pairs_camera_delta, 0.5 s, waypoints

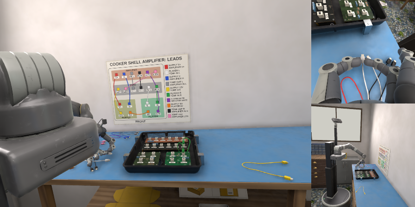R -244 257 892, 60 76 -24, -46 9 -88, 5, tips 0 -16 158, 30 104 172, 0 12 160, -30 107 171. Base. Camera 437, -8 -98 -19

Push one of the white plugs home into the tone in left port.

position x=-1 y=-5 z=-1 rotation rx=+0.0 ry=+0.1 rz=-0.1 grip=-5 thumb thumb_x=+0 thumb_y=+3 thumb_z=-1 index index_x=+0 index_y=-3 index_z=+2 middle middle_x=+0 middle_y=-4 middle_z=-2 ring ring_x=+0 ring_y=+4 ring_z=-3 | base forward=+0 left=+0 turn_left=+0.0
